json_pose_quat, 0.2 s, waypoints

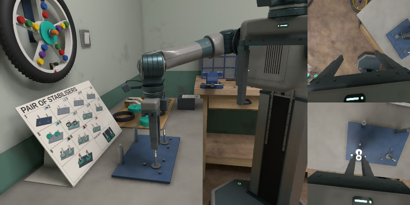R 666 -17 107, -1 0 -100, -70 -72 1, 22. L 563 302 303, 0 0 -100, 26 -97 0, 128. Base. Camera 978 519 442, -48 -83 -29, -86 51 -4
{"right": {"position": [0.666, -0.017, 0.107], "rotation": [0.003, 0.926, -0.377, -0.002], "gripper": 0.022}, "left": {"position": [0.563, 0.302, 0.303], "rotation": [0.001, -0.992, -0.130, -0.001], "gripper": 0.128}, "base": [0.000, 0.000, 0.000]}

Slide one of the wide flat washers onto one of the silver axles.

{"right": {"position": [0.666, -0.018, 0.102], "rotation": [-0.001, 0.928, -0.373, 0.001], "gripper": 0.018}, "left": {"position": [0.563, 0.301, 0.304], "rotation": [0.002, -0.992, -0.128, -0.001]}, "base": [0.000, 0.000, 0.001]}
